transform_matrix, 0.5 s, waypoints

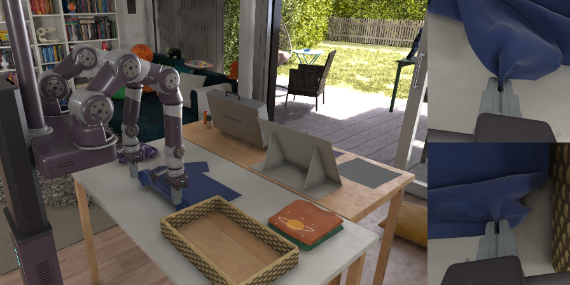R 359 -165 858, 0 0 -100, 1 -100 0, 4. L 323 133 865, -1 0 -100, 0 -100 0, 4. Base. Camera -280 -1199 1602, 58 72 -38, 78 -63 0
right matrix: 1.000 0.009 0.004 0.359 0.009 -1.000 0.002 -0.165 0.004 -0.002 -1.000 0.858; gripper: 0.004
left matrix: 1.000 0.005 -0.007 0.323 0.005 -1.000 0.001 0.133 -0.007 -0.001 -1.000 0.865; gripper: 0.004
base: 0.000 0.000 0.000

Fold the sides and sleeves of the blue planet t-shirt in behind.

right matrix: 1.000 0.009 0.002 0.325 0.009 -1.000 -0.002 -0.172 0.002 0.002 -1.000 0.852; gripper: 0.000
left matrix: 1.000 0.004 -0.009 0.263 0.004 -1.000 0.001 0.128 -0.009 -0.001 -1.000 0.856; gripper: 0.000
